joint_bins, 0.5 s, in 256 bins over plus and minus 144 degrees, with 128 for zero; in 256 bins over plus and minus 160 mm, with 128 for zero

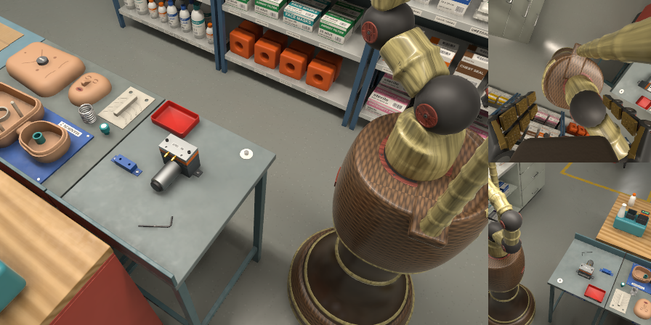R joints -144 -71 51 105 0 103 33, -68 71 504, 10 -8 -99, 93 37 6, 132. Torso joints 290. Base. Camera 198 716 1017, 23 -54 -81, -92 -39 -1

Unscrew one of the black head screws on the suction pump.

144 119 122 132 120 131 133 255 128 128 128 128
